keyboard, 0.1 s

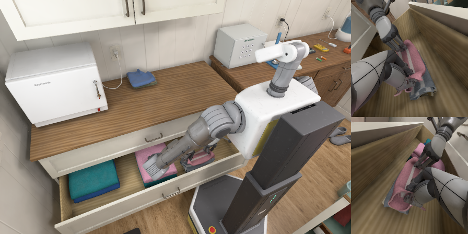R 286 1265 906, 1 100 1, -93 2 -37, 6, tips 16 38 135, 25 60 136, 6 60 136, -12 53 132. L 128 1264 833, -1 100 -1, -85 -1 -53, 6, tips 16 -35 135, 25 -57 137, 7 -57 136, -11 -52 132. Base. Camera 1375, 2 71 71, 100 -3 0

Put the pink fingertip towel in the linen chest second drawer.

R> f5 x6 L> a1 f5 x6
